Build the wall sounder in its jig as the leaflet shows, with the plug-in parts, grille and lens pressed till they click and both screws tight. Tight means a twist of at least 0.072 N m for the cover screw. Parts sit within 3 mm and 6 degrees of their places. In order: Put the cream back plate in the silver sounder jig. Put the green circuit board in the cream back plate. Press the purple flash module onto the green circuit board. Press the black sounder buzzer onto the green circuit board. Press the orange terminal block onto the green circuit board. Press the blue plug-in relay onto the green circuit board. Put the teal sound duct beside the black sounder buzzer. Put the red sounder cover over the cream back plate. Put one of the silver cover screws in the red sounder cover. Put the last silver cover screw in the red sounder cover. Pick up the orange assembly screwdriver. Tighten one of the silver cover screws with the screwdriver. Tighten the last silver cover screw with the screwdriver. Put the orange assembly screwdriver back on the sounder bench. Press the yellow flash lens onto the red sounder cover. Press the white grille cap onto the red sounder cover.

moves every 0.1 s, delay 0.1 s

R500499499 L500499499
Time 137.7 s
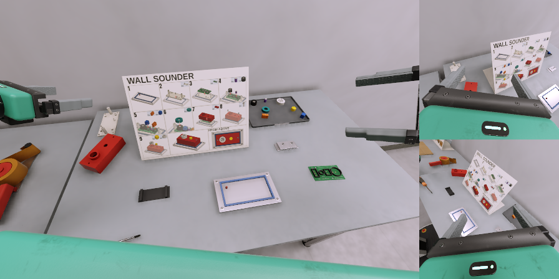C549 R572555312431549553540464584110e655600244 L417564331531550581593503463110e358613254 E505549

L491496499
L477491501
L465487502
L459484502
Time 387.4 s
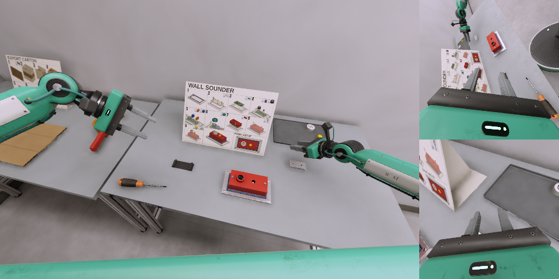C549 R605656374462564566587500550040e657588256 L458593333577564504448566446046e349569266 E498549

R550504525501508499500
R551505525501507499500
R551505524500507499500
R547504523500506500500
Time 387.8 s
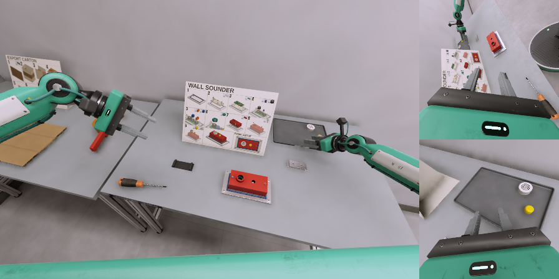C549 R626658385469564570591500541040e655592259 L458593333577564504448566446046e348568266 E498549

R541503520500506500500
R531502515500504499500
R520500510500503499500
R509500504
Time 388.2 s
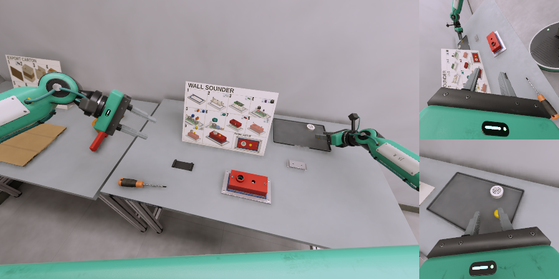C549 R643660394474564572594500534040e651597265 L458593333577564504448566446046e348568266 E498549

hold
hold
hold
hold
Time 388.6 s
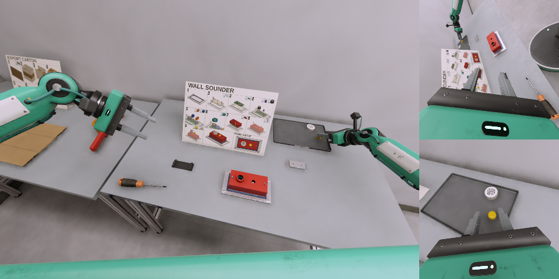C549 R646661395475564572595500532040e650598266 L458593333577564504448566446046e348568266 E498549

hold
R499498499
R498497499
hold
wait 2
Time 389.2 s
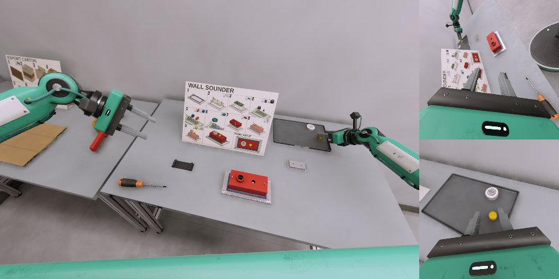C549 R645660395475564572595500532040e650598266 L458593333577564504448566446046e348568266 E498549

hold
R499499499
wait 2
R501506504500500500494
R502513509
R501516508
R501513503501501500500
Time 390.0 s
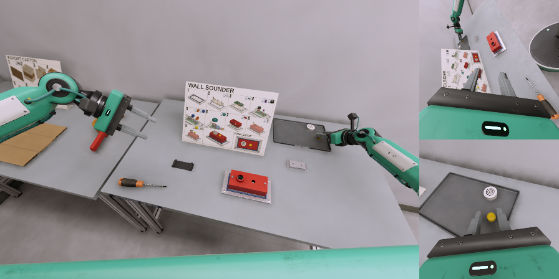C549 R646664398475564572595500532034e648601269 L458593333577564504448566446046e348568266 E498549

R500507499
hold
R500498498500500500500
R500498499500500500466
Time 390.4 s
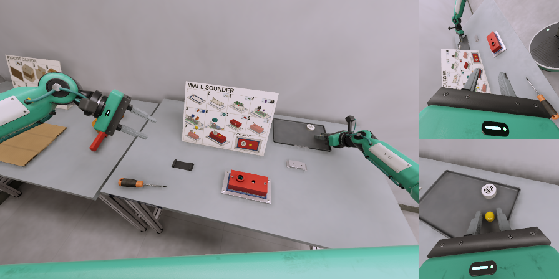C549 R646667398476564573595500532034e646603270 L458593333577564504448566446046e348568266 E498549

hold
hold
hold
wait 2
R499491499
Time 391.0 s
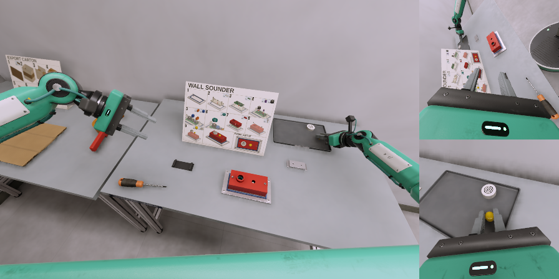C549 R646667398476564573595500532020e646603270 L458593333577564504448566446046e348568266 E498549

R497483497500499500500
R486477490500495500500
R472477480500492500500
R461482473500490500500
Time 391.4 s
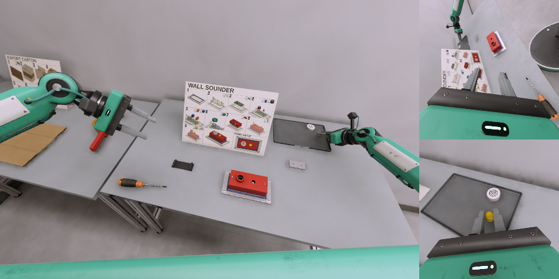C549 R642661395473564572593500536020e649600267 L458593333577564504448566446046e348568266 E498549

R456488470500488501500
R453493469500487501500
R453494468500487501500
R452494467500487500500
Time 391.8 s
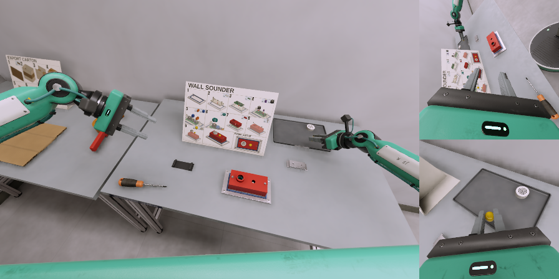C549 R624656383461564567586500550020e655593259 L458593333577564504448566446046e348568266 E498549

R453493467500486500500
R453494468500485501500
R453494468500485501500
R452494467500485500500
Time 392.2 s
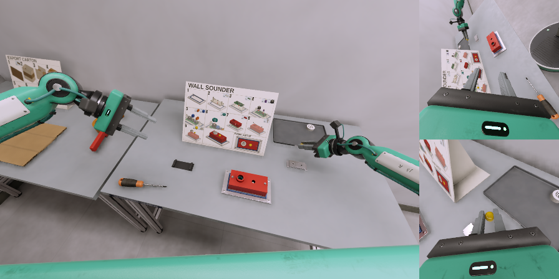C549 R605654370449564557575500567020e658589254 L458593333577564504448566446046e349569266 E498549

R453494467500486500500e502494499
R454494467499486501500
R454493468500486501500
R454493467500485500500
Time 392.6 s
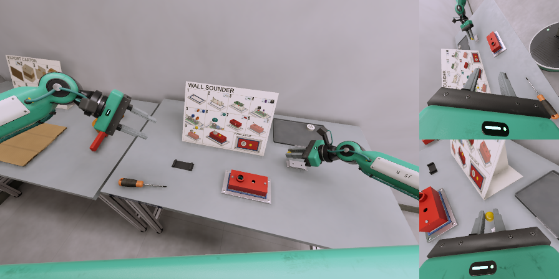C549 R586652356438564546559500580020e659586252 L458593333577564504448566446046e349569266 E498549

R454493467500486500500
R454494467500486500500
R455494468500487500500
R455494468500487501500
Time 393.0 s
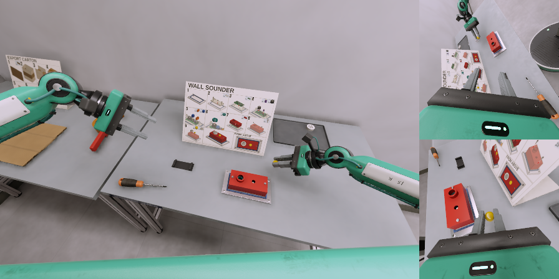C549 R566650343431564532542499591020e658588253 L458593333577564504448566446046e349568267 E498549

R455495468500488501500
R460499470500490500500
R466503474500492500500
R477508483500494500500
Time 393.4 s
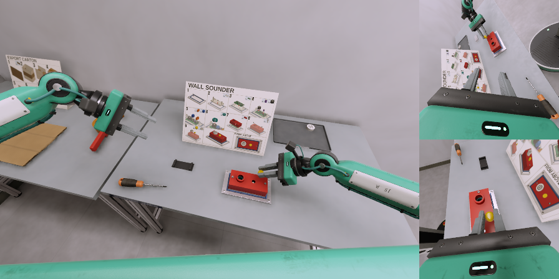C549 R549649330426564521527499596020e656593256 L458593333577564504448566446046e349568266 E498549

R489510491500496500500
R496508496
hold
hold
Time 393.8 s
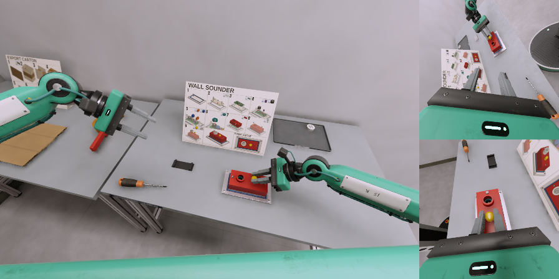C549 R544653327425564517522500597020e654597257 L458593333577564504448566446046e349568266 E498549

hold
hold
hold
R501499499
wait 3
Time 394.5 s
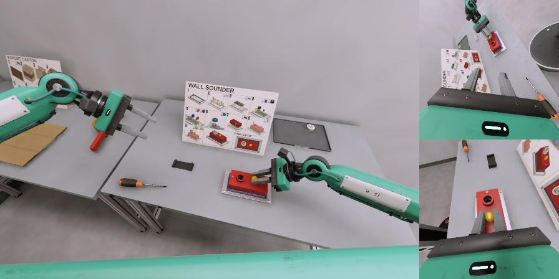C549 R544653327425564518523500597020e654597257 L458593333577564504448566446046e349568266 E498549

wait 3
R500501499
R500503499
R500505498
R500506498
R500506499
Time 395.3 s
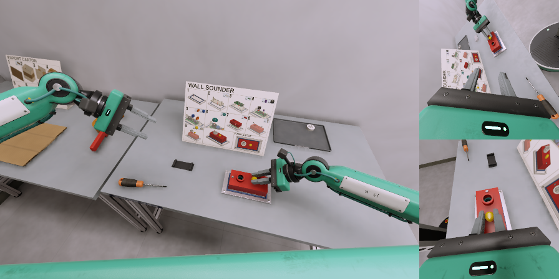C549 R545654327425564517522500597020e654598257 L458593333577564504448566446046e349569266 E498549

R500505499
R500503499
hold
hold
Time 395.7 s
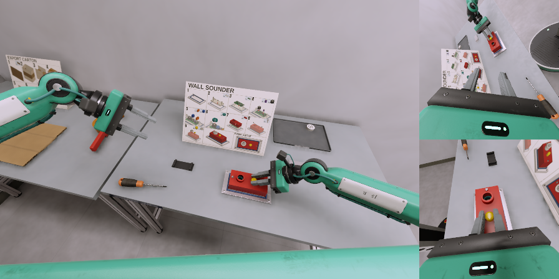C549 R545656327425564518523499597020e653599257 L458593333577564504448566446046e349569267 E498549

hold
R500506499
R501509499
R501510499
R500509499
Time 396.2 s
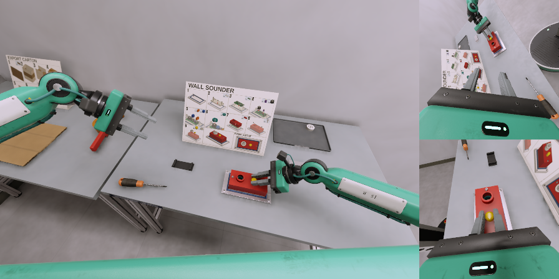C549 R545656327425563518522499597020e653599257 L458593333577564504448566446046e349569267 E498549

hold
hold
R500506499
R500503499
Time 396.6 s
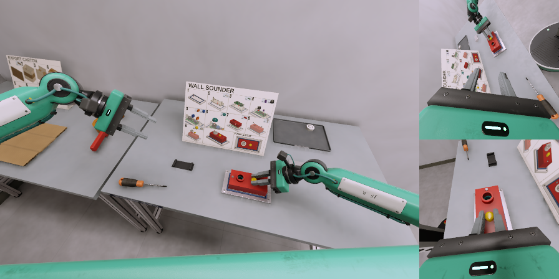C549 R545656327424563518522499597020e653599258 L458593333577564504448566446046e349569267 E498549

R500500499
R500498499500500499500
R500497499
hold
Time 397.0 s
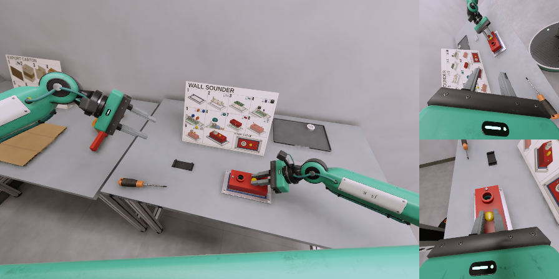C549 R545656327425564518522499597020e653599257 L458593333577564504448566446046e349569267 E498549

hold
hold
R500500499
R500502499500500500513
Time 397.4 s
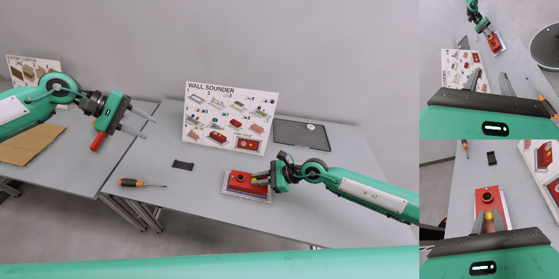C549 R545656327426564518522499597020e653598257 L458593333577564504448566446046e349568266 E498549

hold
R500501499
hold
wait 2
R500491499
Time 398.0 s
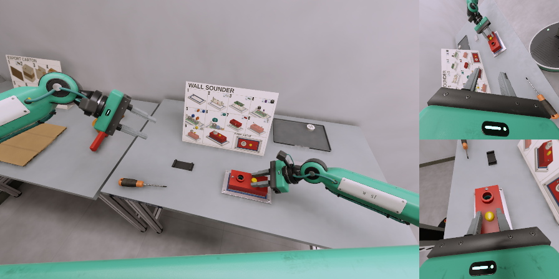C549 R545656327425564518522499597033e653599257 L458593333577564504448566446046e349569267 E498549

R503482501500502500500
R515479513500506500500
R528484525500510500526
R536493534500513500500
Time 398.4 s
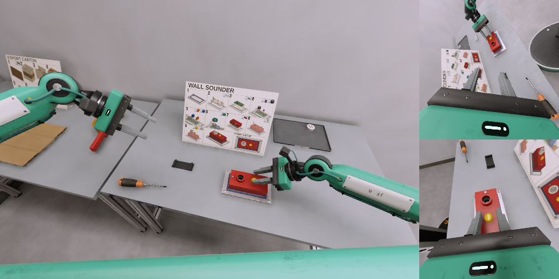C549 R547651329426564520526500597033e655595257 L458593333577564504448566446046e349569266 E498549

R539501536500514500500
R540505537500515500500
R542506538501516500500
R542506537500516500500
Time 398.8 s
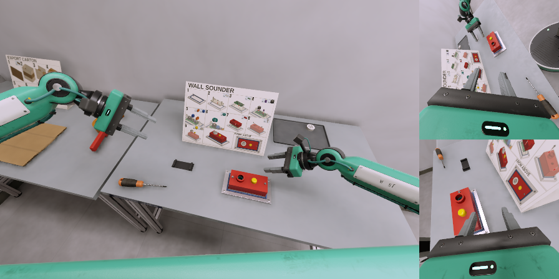C549 R563650344431564534545500589059e657591255 L458593333577564504448566446046e349569266 E498549

R541506537500517499500e500498504
R541506537500517499500
R542506537501518500500
R542506537501518500500
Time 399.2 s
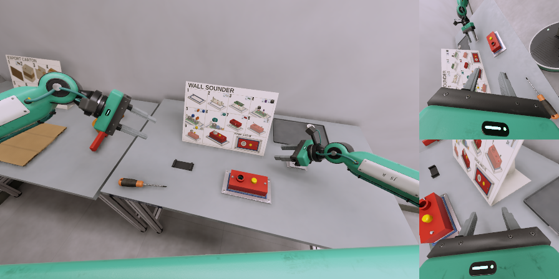C549 R580653361442564550565500576059e657590256 L458593333577564504448566446046e349568266 E498549

R541506536500518499500
R542505537500518499500
R541505537500517500500
R542506536500517500500
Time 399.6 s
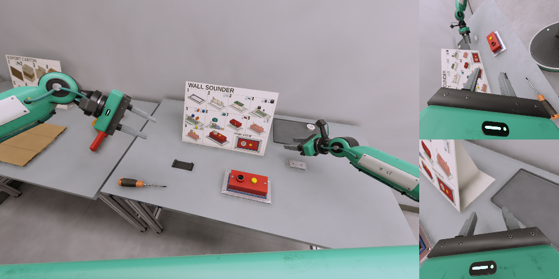C549 R598655377457564563582500557059e655593259 L458593333577564504448566446046e349568266 E498549

R542506536500517499500
R542505536500517499500
R542505536501516499500
R541505536501516499500
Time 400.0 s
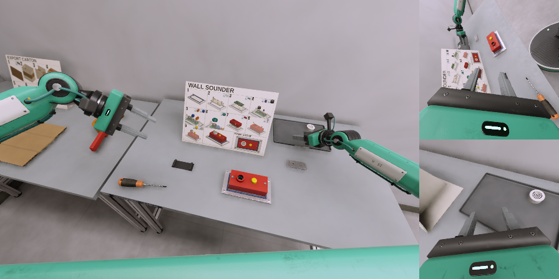C549 R616658392473565571594500535059e651598265 L458593333577564504448566446046e348568266 E498549

R541505535500515499500
R537504532500513500500
R533503528500511500500
R524502521500508499500
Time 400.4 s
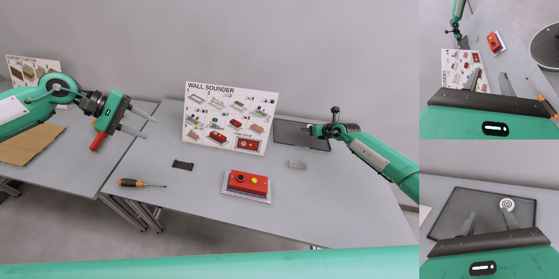C549 R633661407488565575599501515059e644603275 L458593333577564504448566446046e348568266 E498549

R515500513500505499500
R507499506501503499500
hold
R500499499
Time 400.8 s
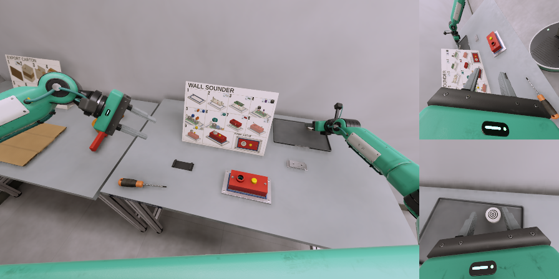C549 R641662413495565576600500507059e640604281 L458593333577564504448566446046e348568266 E498549

hold
hold
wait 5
R499498498
hold
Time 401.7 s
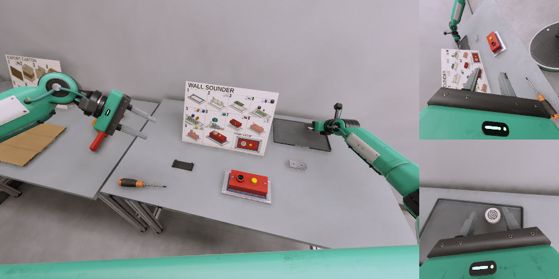C549 R641662414495564577600500506059e640605281 L458593333577564504448566446046e348568266 E498549

hold
hold
R502505504500500500494
R505512508500500501500
R503515506
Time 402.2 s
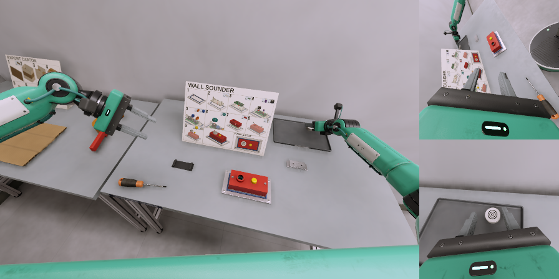C549 R641663414495564576600500506053e639605282 L458593333577564504448566446046e348568266 E498549

R501512501
R500507498
hold
hold
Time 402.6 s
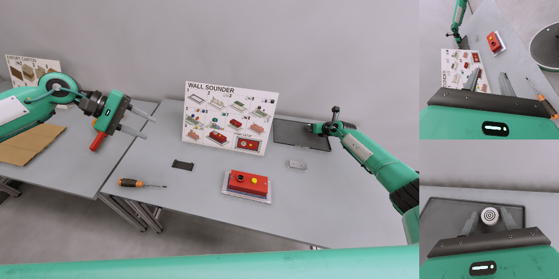C549 R642668416494564576600501506053e635608284 L458593333577564504448566446046e348568266 E498549

R499498499500500500460
R499499500500500500460
R499499499500500500460
R500498499
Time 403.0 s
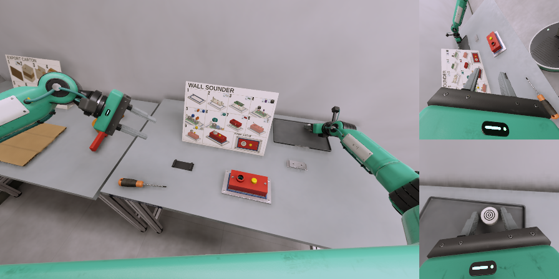C549 R642668416494564576600501506053e635608284 L458593333577564504448566446046e348568266 E498549

hold
hold
R499499499500500499490
R499499499500500499490
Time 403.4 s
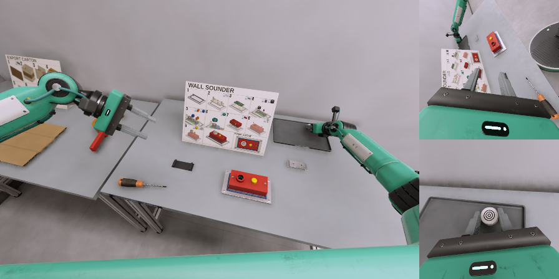C549 R642668416494564576600501506040e635608284 L458593333577564504448566446046e348568266 E498549

R499499498500500500490
hold
hold
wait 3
R500491499
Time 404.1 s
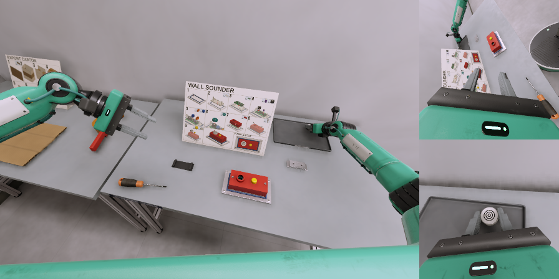C549 R642668416495564576600501506040e635608284 L458593333577564504448566446046e349568266 E498549

R497482498500499500500
R486473490500495500500
R472471479500490500500
R462473470500487500500
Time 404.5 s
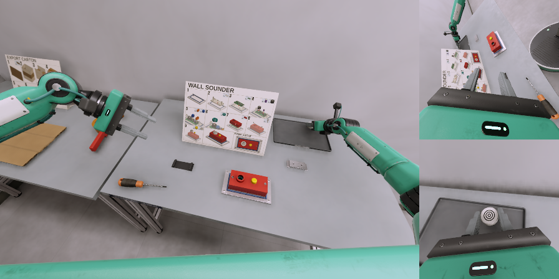C549 R639661413492565576599500511040e639605282 L458593332577564504448566446046e348568266 E498549

R456478466500485501500
R453482465500484501500
R452483465500484501500e515486481
R451483464500483501500e513485484
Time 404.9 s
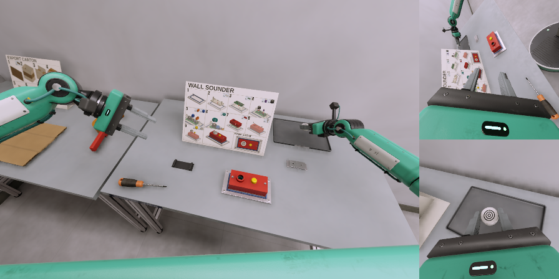C549 R621652400476564573595500531040e648599271 L458593333577564504448566446046e348568266 E498549

R451483463500483501500
R451485462500482500500
R451486463500482500500
R451488463499482501500
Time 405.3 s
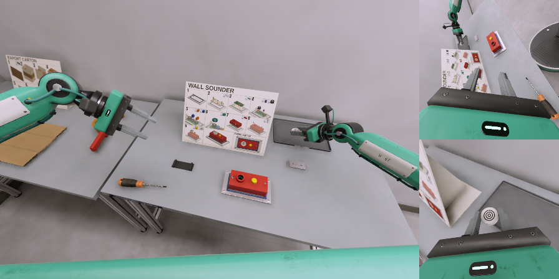C549 R601646385459564565585500553040e653593264 L458593333577564504448566446046e348569266 E498549

R451490462499482501500
R451491462500481501500
R451492462500481500500
R451494461500482500500
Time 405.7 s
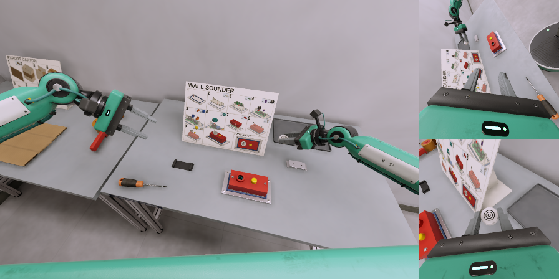C549 R581642370444564552568500573040e655591260 L458593333577564504448566446046e349569266 E498549

R451496460500483501500
R452498461500483501500
R452499461500483500500
R453499462500484500500
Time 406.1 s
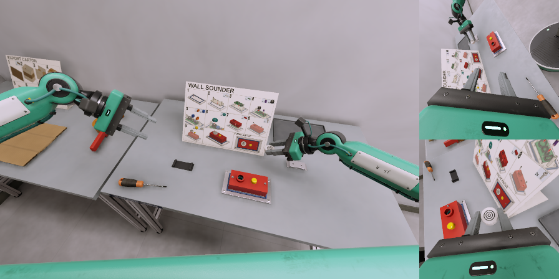C549 R561642354433565536548500588040e655593260 L458593333577564504448566446046e349569266 E498549

R454500462500485500500
R457504465500486501500
R463507469500488501500
R475511479500492500500
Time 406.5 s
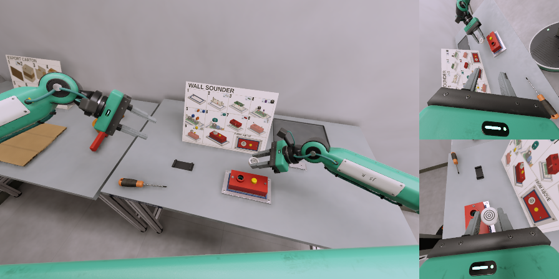C549 R542643339427564522528500596040e652598264 L458593333577564504448566446046e349569266 E498549

R487512488500496500500
R496508495500498500500
hold
hold
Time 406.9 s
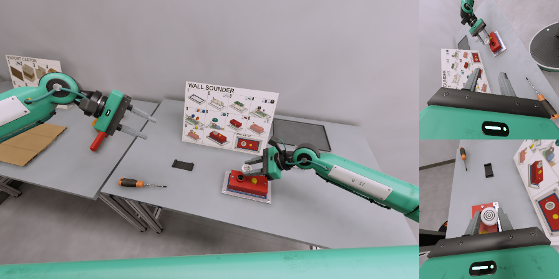C549 R537647334426565517523500597040e649603265 L458593333577564504448566446046e349569266 E498549

hold
hold
hold
R500500499
hold
R500500499
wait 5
R492502492e498502504
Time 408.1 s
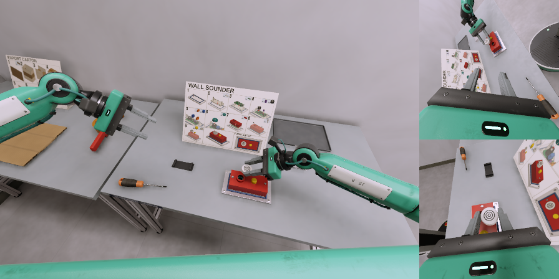C549 R537647334426565517523500597040e649603265 L458593333577564504448566446046e349569266 E498549

R484506486
R485510487
R491512491
R496512495
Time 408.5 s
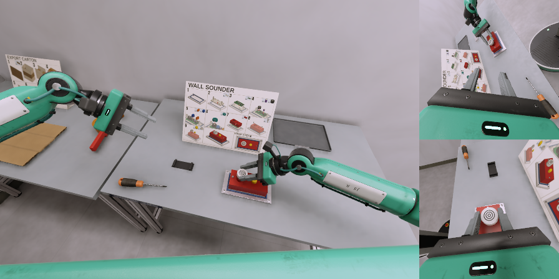C549 R532650330426565517523500597040e648604266 L458593333577564504448566446046e349568266 E498549

R499510498
R500508499
R500507499
R500504499
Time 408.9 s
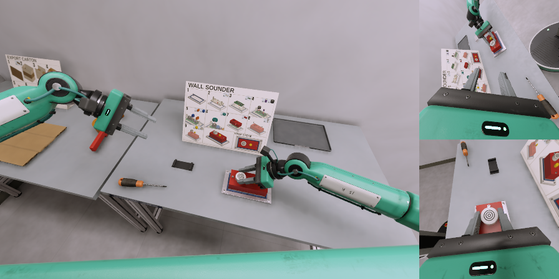C549 R532655330426565517523500597040e647607265 L458593333577564504448566446046e349568266 E498549

hold
hold
hold
R500506499
R500509499
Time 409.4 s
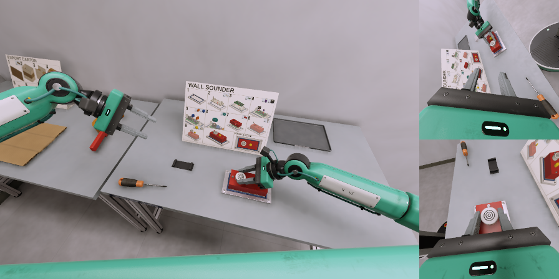C549 R532655330425564517523500597040e647607265 L458593333577564504448566446046e349568267 E498549

R500509499
R500509499
hold
hold
R500506499
